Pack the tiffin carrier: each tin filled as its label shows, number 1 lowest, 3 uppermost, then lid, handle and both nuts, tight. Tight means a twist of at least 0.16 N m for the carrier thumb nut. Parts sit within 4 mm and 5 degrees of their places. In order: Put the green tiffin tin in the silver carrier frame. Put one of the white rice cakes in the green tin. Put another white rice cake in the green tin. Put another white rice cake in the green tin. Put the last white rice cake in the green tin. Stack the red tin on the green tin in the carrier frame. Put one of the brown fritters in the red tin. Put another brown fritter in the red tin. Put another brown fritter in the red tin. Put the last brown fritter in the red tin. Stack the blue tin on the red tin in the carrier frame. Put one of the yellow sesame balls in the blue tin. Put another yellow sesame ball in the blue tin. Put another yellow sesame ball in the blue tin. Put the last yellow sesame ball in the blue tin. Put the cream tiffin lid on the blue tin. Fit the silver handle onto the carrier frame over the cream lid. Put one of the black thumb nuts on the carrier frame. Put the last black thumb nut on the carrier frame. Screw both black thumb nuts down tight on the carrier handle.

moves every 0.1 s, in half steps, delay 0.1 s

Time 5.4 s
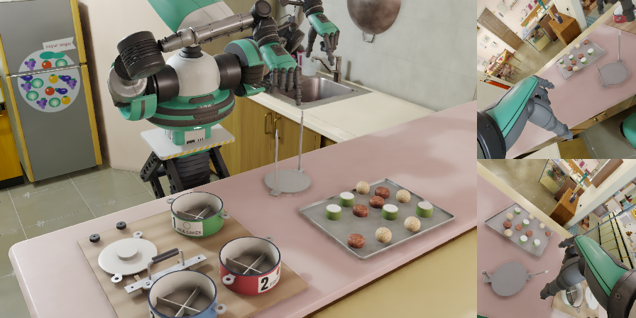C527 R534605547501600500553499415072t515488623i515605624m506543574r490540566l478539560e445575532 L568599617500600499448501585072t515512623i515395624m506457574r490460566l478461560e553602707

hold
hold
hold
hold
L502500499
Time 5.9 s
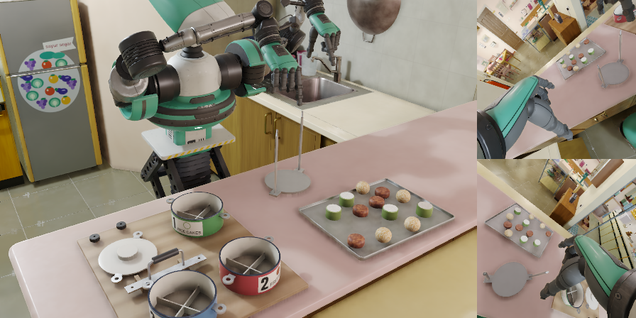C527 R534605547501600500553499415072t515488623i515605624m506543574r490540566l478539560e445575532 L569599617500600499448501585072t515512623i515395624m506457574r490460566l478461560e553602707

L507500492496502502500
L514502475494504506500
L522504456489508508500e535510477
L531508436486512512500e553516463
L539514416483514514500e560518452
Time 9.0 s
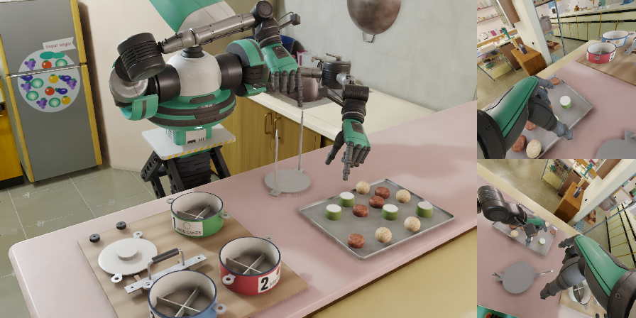C527 R535606549504599511550507414072t515488623i515605624m506543574r490540566l478539560e444575531 L569650525463591481479512597072t515512623i515395624m506457574r490460566l478461560e587620642

R505498513536510490500e488514486
R506494515540512490500e488514486
R506490520545516487500e485516485
R508484519550518487500e480518484
R507478517557520488500e481524481
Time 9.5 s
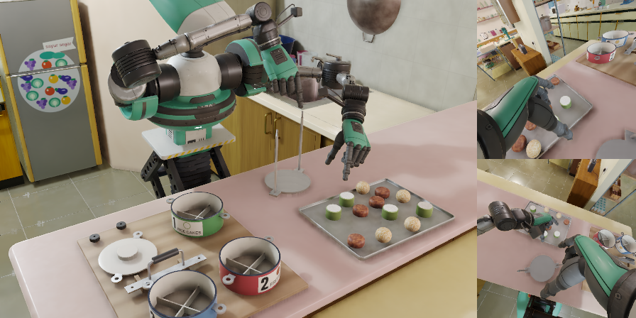C527 R538604554517589543543533416072t515488623i515605624m506543574r490540566l478539560e441579527 L569650525463591481479512597072t515512623i515395624m506457574r490460566l478461560e587620642

R508468514561522487500e479522482
R508460511566524487500e479524482
R509450504570526487500e476528481
R507440496576530489500e474526482
R505430484582532492500e474530482
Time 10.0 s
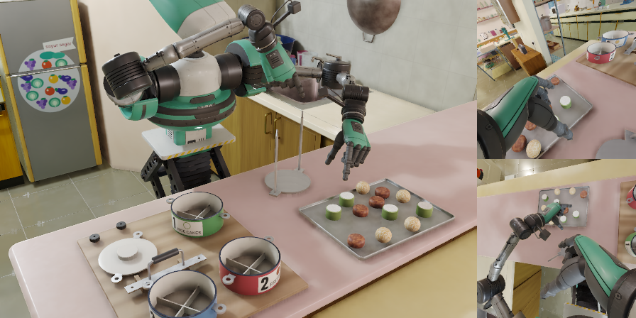C527 R541594559539548578533572439072t515488623i515605624m506543574r490540566l478539560e436585523 L569650525463591481479512597072t515512623i515395624m506457574r490460566l478461560e587620642

R502420470587532492500e470532482
R500414453592532494500e468534483
R495408435597532495500e463530486
R488406414603532497500e463534486
R480408391607530497500e463542486
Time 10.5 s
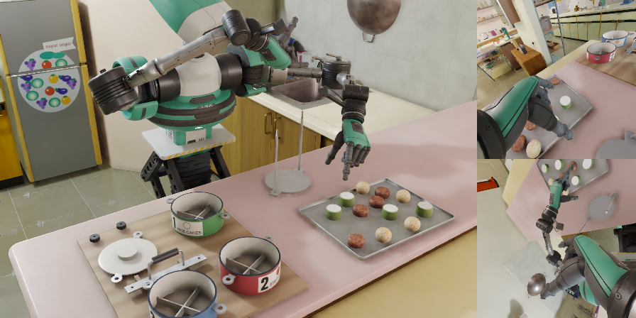C527 R542569549565478573529596503072t515488623i515605624m506543574r490540566l478539560e427593518 L569650525463591481479512597072t515512623i515395624m506457574r490460566l478461560e587620642

R469410367612528497500e462540489
R460418345618526496500e463540490
R447420322624524490500e460534494
R436426296627526484500e464530497
R428432285625528474500e480530497
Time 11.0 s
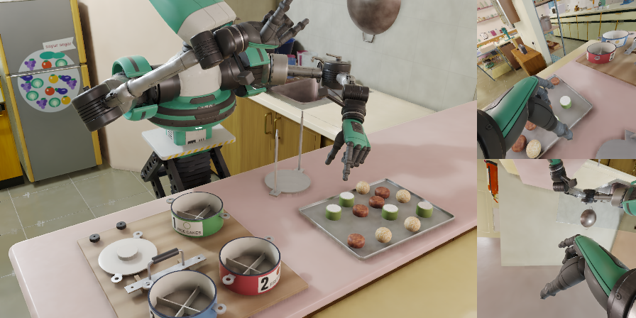C527 R531541502572432490545536582072t515488623i515605624m506543574r490540566l478539560e415604516 L569650525463591481479512597072t515512623i515395624m506457574r490460566l478461560e587620642

R430444294611532470500e501524497
R439452319590536470500e517508498
R453460348574540474500
R467466375562544480500
R473464399553546485500
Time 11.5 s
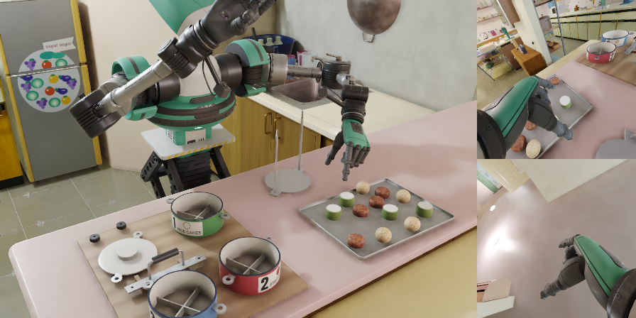C527 R514530454545455423564456563072t515488623i515605624m506543574r490540566l478539560e418605515 L568650525463591481479512597072t515512623i515395624m506457574r490460566l478461560e587620642

R475470420549548490500
R470472439546550493500e587474514
R458470455543550495500e592472523
R444472469536548494500e584470530 Le500500500
R435476476528546492500e571470530
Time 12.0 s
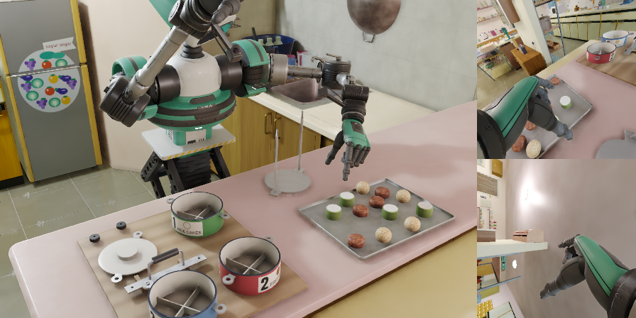C527 R503524431504495400573432506072t515488623i515605624m506543574r490540566l478539560e437598519 L569650525463591481479512597072t515512623i515395624m506457574r490460566l478461560e587620642

R430478483520544491500e558472532
R432492487519538490500e552474529
R439500492518532488500e546476527
R449508493518526488500e537480528
R457512496518518483500e531480524
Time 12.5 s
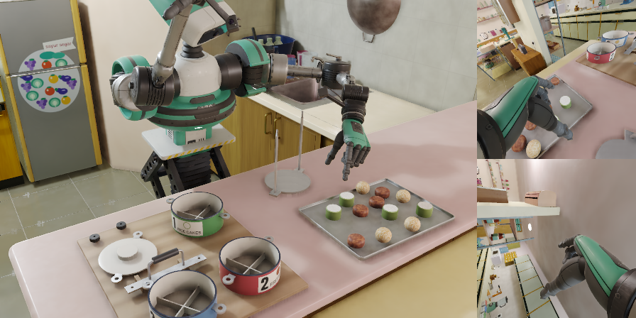C527 R485523426471520406561428466072t515488623i515605624m506543574r490540566l478539560e452592526 L568650525463591481479512597072t515512623i515395624m506457574r490460566l478461560e587620642

R460514497518512479500e526482523
R460518492518508474500e518482520
R456516490517504473500e511480517
R453528484520498473500e504488512
R447532481521494475500e499484507
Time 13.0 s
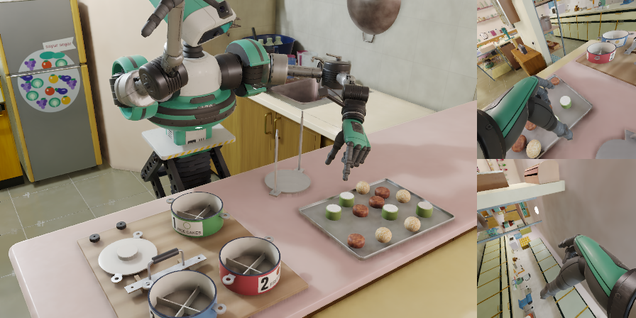C527 R473529423470543415541425448072t515488623i515605624m506543574r490540566l478539560e457587531 L569650525463591481479512597072t515512623i515395624m506457574r490460566l478461560e587620642

R444538476521492475500e493484504
R443540474521488475500e485484501
R446546475521486475500e484482500
R450548479520484473500e484482500
R460550481518480474500e480484501
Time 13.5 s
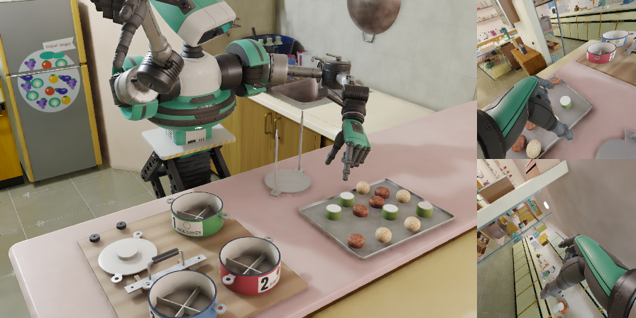C527 R460541417491564423530428437072t515488623i515605624m506543574r490540566l478539560e455583532 L569650525463591481479512597072t515512623i515395624m506457574r490460566l478461560e587620642

R472552481515478476500e479484500
R484550483512478475500e484488500
R494548489512478475500e486488503
R503548494510478476500e487490500
R512546496508478477500e487492498
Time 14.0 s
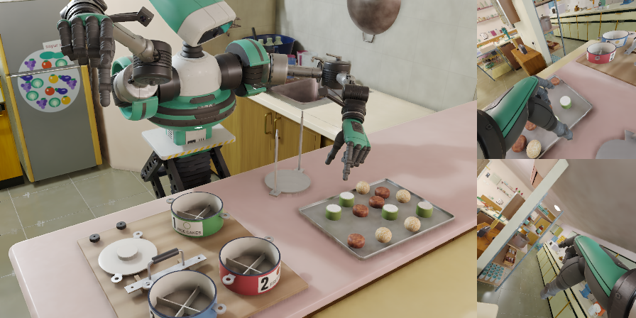C527 R455555413521572434526430433072t515488623i515605624m506543574r490540566l478539560e450579532 L569650525463591481479512597072t515512623i515395624m506457574r490460566l478461560e587620642

R520542499506478477500e491490500
R528536501504478478500e490486503
R534534504504478478500e490490503
R536528508503480480500e490490503
R540524510501480481500e490490503
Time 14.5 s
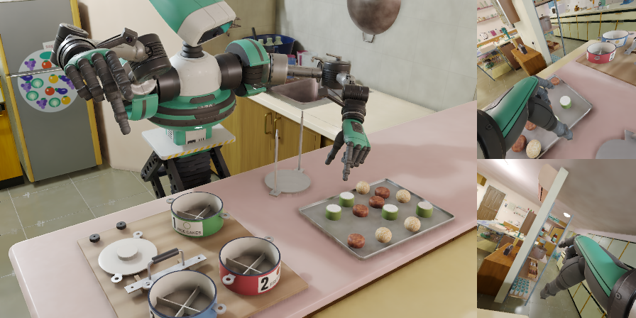C527 R463567413552566446524428435072t515488623i515605624m506543574r490540566l478539560e447575532 L569650525463591481479512597072t515512623i515395624m506457574r490460566l478461560e587620642

R543518513500480479500e492490502
R544514515500482479500e495490503
R545510517499482482500e495492503
R546506518498484483500e495492503
R546502518498484483500e495494503
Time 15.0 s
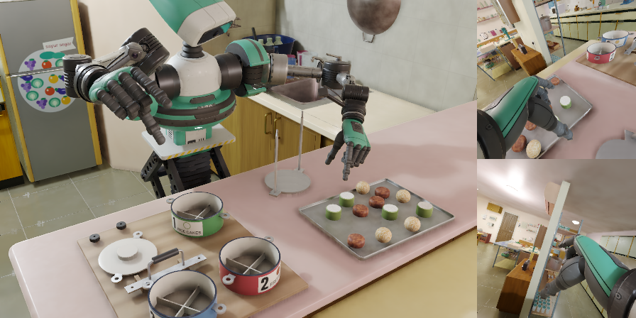C527 R475571417569556455522424439072t515488623i515605624m506543574r490540566l478539560e446573533 L569650525463591481479512597072t515512623i515395624m506457574r490460566l478461560e587620642

R544502519499486485500e495492503
R540496519497486486500e495492503
R538496520497488486500e496494502
R535496520498488488500e497496504
R533494519499490489500e497496504
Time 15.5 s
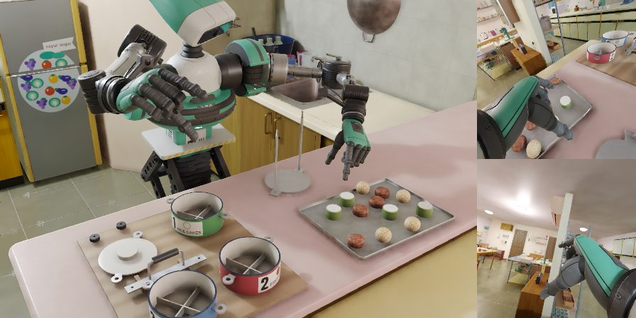C527 R487570422582544464518419444072t515488623i515605624m506543574r490540566l478539560e445571534 L569650525463591481479512597072t515512623i515395624m506457574r490460566l478461560e587620642

R530492518499492489500e497494504
R526494515498492492500e497496504
R522492515498492492500e498496501
R518492513498494492500e496496502
R514496509
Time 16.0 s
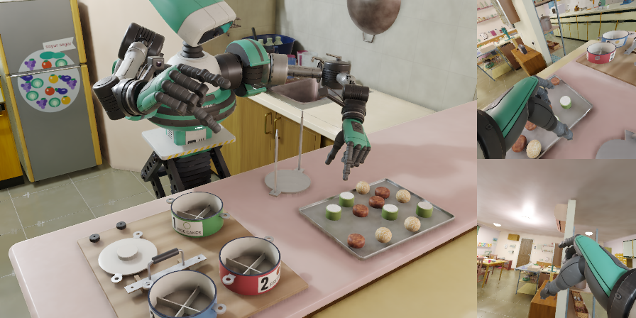C527 R496568427589535470515417447072t515488623i515605624m506543574r490540566l478539560e444570535 L569650525463591481479512597072t515512623i515395624m506457574r490460566l478461560e587620642

R510496506499498498500
R507498505499498498500
hold
hold
hold
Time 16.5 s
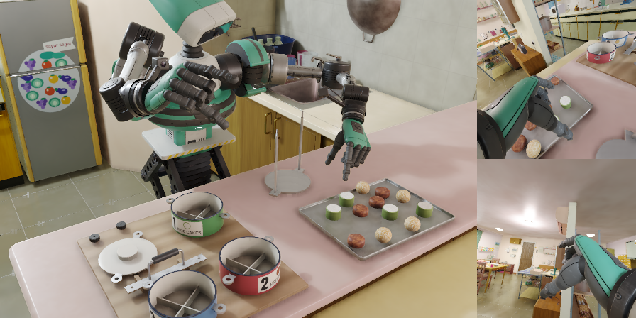C527 R498567429590533471514416448072t515488623i515605624m506543574r490540566l478539560e444570535 L569650525463591481479512597072t515512623i515395624m506457574r490460566l478461560e587620642

Re507504501
Re526514502
Re543526500
R501498502e546532498
Re539532497
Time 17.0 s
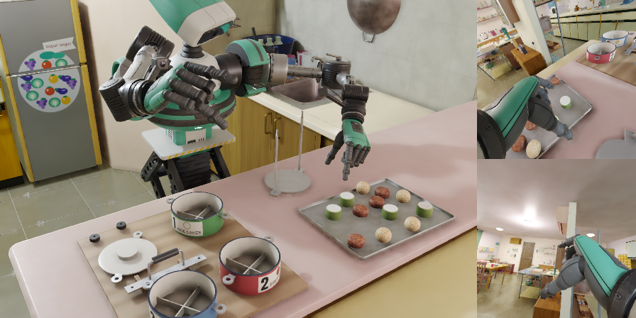C527 R498568428590533471514416448072t515488623i515605624m506543574r490540566l478539560e449573535 L569650525463591481479512597072t515512623i515395624m506457574r490460566l478461560e587620642

R501498502e537536496
Re535540497
Re531544495
Re526548489
R503500501499498498500e519548490
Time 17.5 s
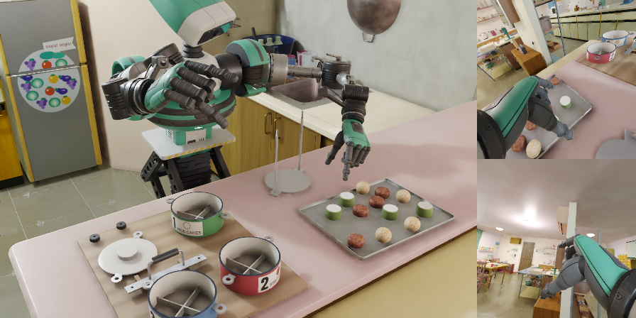C527 R498567429590533471514416448072t515488623i515605624m506543574r490540566l478539560e459583535 L569650525463591481479512597072t515512623i515395624m506457574r490460566l478461560e587620642

Re513546486
Re511548487
Re509552488 Le500502500
Re503552485
Re498550488
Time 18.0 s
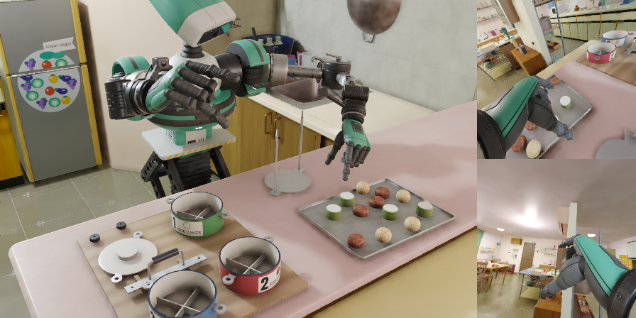C527 R498567429590533472514416448072t515488623i515605624m506543574r490540566l478539560e463596532 L569650525463591481479512597072t515512623i515395624m506457574r490460566l478461560e587620642

R500500500e493546483
Re488548486
R500504500e483554482
Re480544484
R500502500e477542483
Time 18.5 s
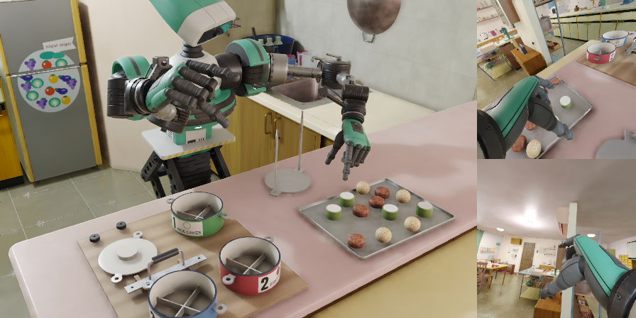C527 R498567429590533471514416448072t515488623i515605624m506543574r490540566l478539560e461609527 L569650525463591481479512597072t515512623i515395624m506457574r490460566l478461560e587620642

Re470542482
Re465540482
R500500500e463534481
R500502500e467526486
R500502500502498499500e483512493
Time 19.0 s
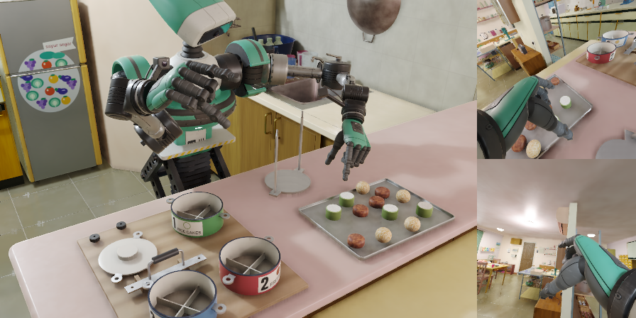C527 R498567428590533471514416448072t515488623i515605624m506543574r490540566l478539560e451621522 L569650525463591481479512597072t515512623i515395624m506457574r490460566l478461560e587620642

Re495502498
R501498502500500500500
hold
R498500501t500501500i500495501 Lt500499500i500505501
R495514512502504504500t500506502i500488502e498526501 L494512480504496495500t500494502i500512502
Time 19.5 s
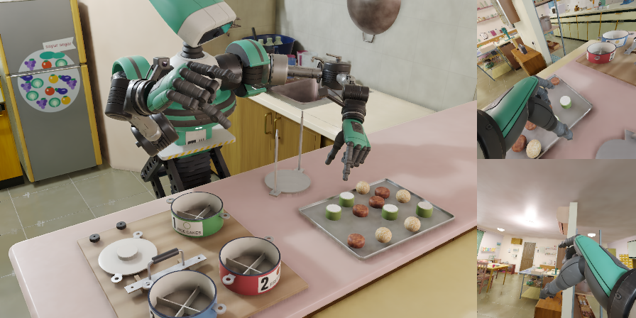C527 R498567429590533472514416448072t515488623i515605624m506543574r490540566l478539560e450621521 L569650525463591481479512597072t515512623i515395624m506457574r490460566l478461560e587620642

R490530528507508510500t500511501i500484501e489558506 L486528453513490491500t500489501i500516501
R486548542511514517500t500515501i500486500e474582507 L480538438517488486500t500485501i500514500
R484562554514516522500t500512500i500489500e456590508 L478540434517488484500t500488500i500511500
R486566562518518525500t500510500i500488500e447584508 L483532448513490486500t500490500
R487566564518518525500t500511500i500487500e459566513 L488520465509492491500t500489500i500506500
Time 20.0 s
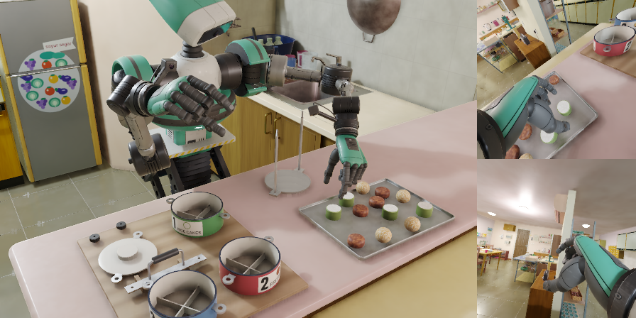C527 R495579438581547465519423439046t515504625i515585625m506543574r490540566l478539560e445637523 L565658513473596490472502596046t515496625i515415625m506457574r490460566l478461560e585620627

R486564562516518525500t500512500i500488500e477554517 L494510485504494495500t500495500i500505500
R485562560517518527500t500510500i500495500 L497500495501498497500t500497500
R486564558519518526500t500509500i500495500 Lt500497500
R485562556519518526500t500509500
R482562555517520527500t500505499i500491499r500500499l501500499 L500500500t500497500
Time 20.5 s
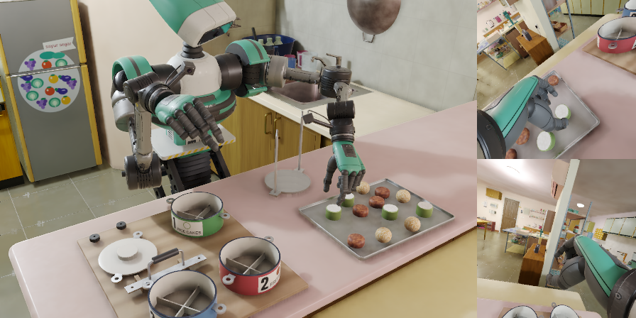C527 R491597455561569462522439424024t515518625i516572625m506543574r490540566l478539560e438652528 L564660510477597492469500595035t515488625i516421625m506457574r490460566l478461560e583620620

R485562556517520527500t500499500i499500500 Lt500497500i500505500l501500499
R486562555517520527500t500502500i499500500 Lt500501500i499500500l501500500
R485562553519520526500t501516497i502487497m500500499r500500499l500500499 Lt500499500
R484562554519518526500t500501500i499500500
R484562554517518527500t500499500i500502500m500500501r500500501l500500501 Li500499500
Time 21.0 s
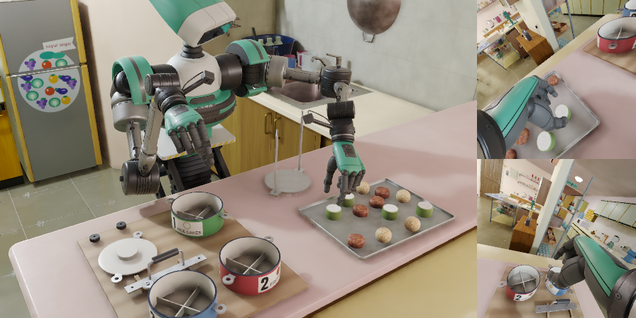C527 R485617471534588466519458411007t516531623i516561624m506543573r490540565l479539559e434660533 L564660509477597492469500595032t515486625i515421625m506457574r490460566l479461560e583620620

R484562554517520527500t499494501m500500501r500500501l500500501
R485562553519520526500e508516519
R487560552518518525500e525522530
R490556549515518524500e575536568
R488558550515518524500e607542602
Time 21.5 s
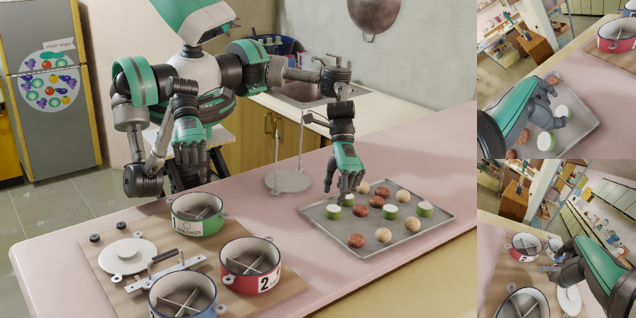C527 R481631484510596474511473404017t515525624i516569625m506543574r490540566l478539560e435665537 L564660509477597492469500595032t515485625i515421625m506457574r490460566l479461560e583620621

R497498495498502501500
L504500498
hold
L499500498
hold
R499500498
Re466488480
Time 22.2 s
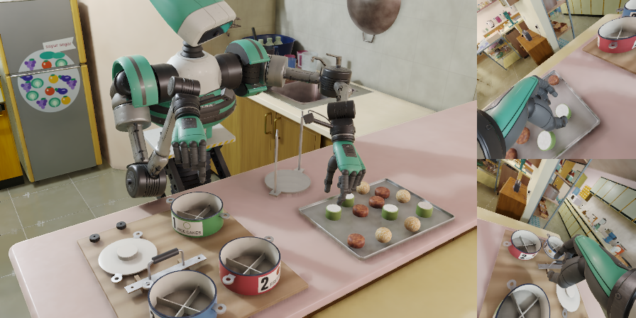C527 R481631484510596473510472404017t515525624i516569625m506543574r490540566l478539560e437666539 L564660510477597492469500595032t515485625i515421625m506457574r490460566l479461560e583620621

Re433474459
R498500496e421464454
Re424458457
Re426452460
Re429446465
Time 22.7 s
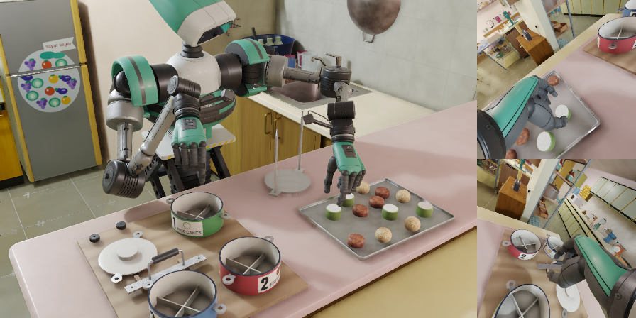C527 R481631484510596473510472404017t515525624i516569625m506543574r490540566l478539560e422659530 L564661509477597492469500595032t515485625i515421625m506457574r490460566l479461560e583620621

Re432440471
R497500499e437436475
Re441432479
Re446430484
Re453428489
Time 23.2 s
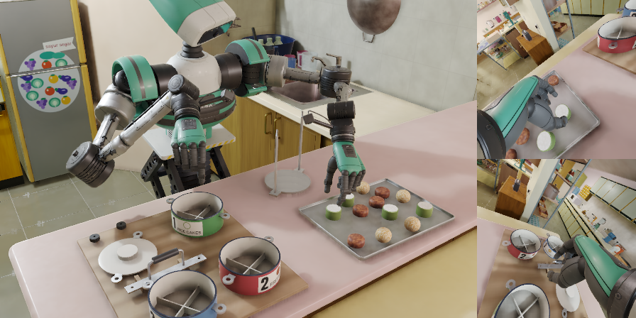C527 R481631484510596473510472405017t515525624i516569625m506543574r490540566l478539560e402638521 L564661510477597492469500595032t515485625i515421625m506457574r490460566l479461560e583620621

Re460430492
Re464432497
R498500501e470436500
Re474438503
Re480438504
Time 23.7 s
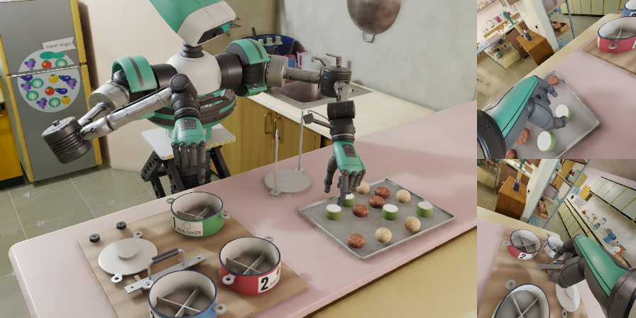C527 R481631484510596473510472405017t515525624i516569625m506543574r490540566l478539560e394624520 L564660510477597492469500595032t515485625i515421625m506457574r490460566l479461560e582620621

R500498500500500500500e482442505
Re483446507
Re490450507
Re489450508
R497500499e490460507
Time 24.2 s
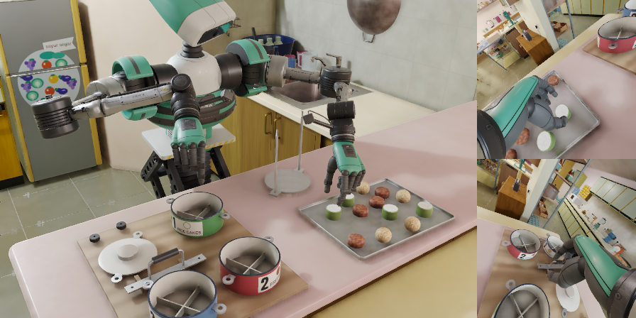C527 R481631484510596473510472405017t515525624i516569625m506543574r490540566l478539560e389609522 L564660510477597492469500595032t515485625i515421625m506457574r490460566l479461560e583620621

Re496480505
hold
hold
hold
R496520518506506508500
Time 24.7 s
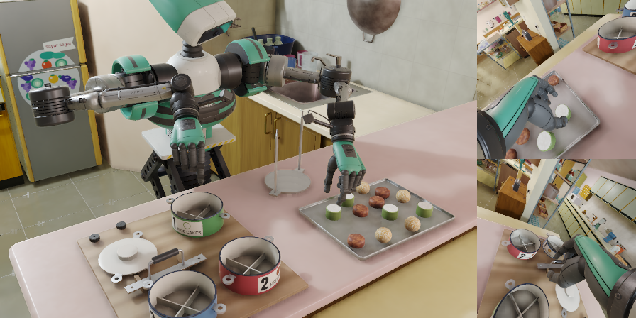C527 R481631484510596473510472404017t515525624i516569625m506543574r490540566l478539560e388603523 L564660510477597492469500595032t515485625i515421625m506457574r490460566l479461560e582620621

R491542539511512517500
R489560551514516522500
R489566556517518523500
R489560551517516523500
R490550541515514519500e536502487
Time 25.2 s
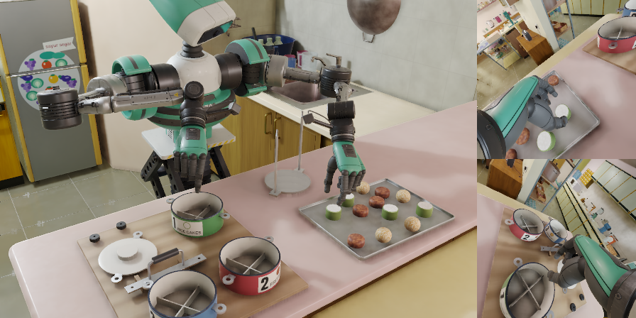C527 R478645496492599485502485401017t515525624i516569625m506543574r490540566l478539560e397605519 L564660510477597492469500595032t515485625i515421625m506457574r490460566l479461560e582620621

R493536529509510513500e528500492
R496520518505506509500
R498508508
hold
hold
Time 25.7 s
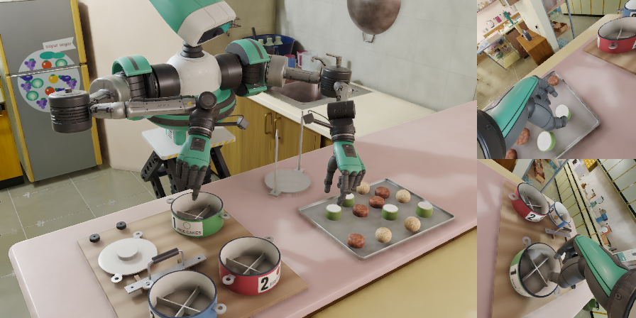C527 R476652501482598492496491400017t515525624i516569625m506543574r490540566l478539560e401605518 L564660510477597492469500595032t515485625i515421625m506457574r490460566l479461560e583620621

hold
hold
R500520500
R502540499
R501550497
R501550497
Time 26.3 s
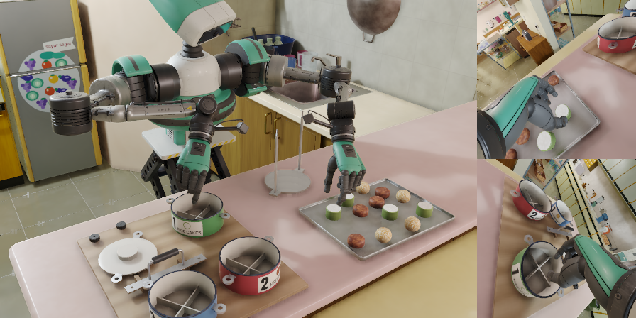C527 R476656501482598492496491400017t515525624i516569625m506543574r490540566l478539560e401607518 L564660510477597492469500595032t515485625i515421625m506457574r490460566l479461560e583620621

R500548500
R498542501502500499500e502510499
R498536501
R500526500500500500500
hold
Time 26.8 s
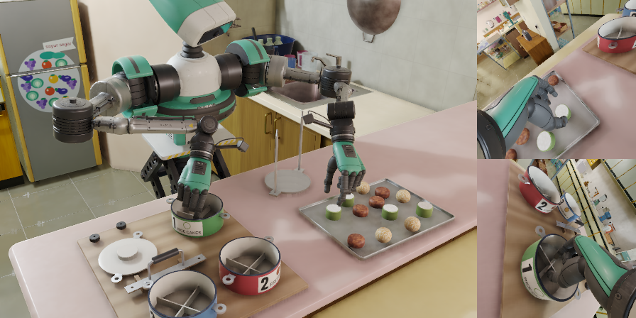C527 R476669501483598493496492400017t515525624i516569625m506543574r490540566l478539560e402611517 L564661510477597492469500595032t515485625i515421625m506457574r490460566l479461560e583620621

hold
R498500501
hold
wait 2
Rt501512501i503495501
Rt501512500i503488497
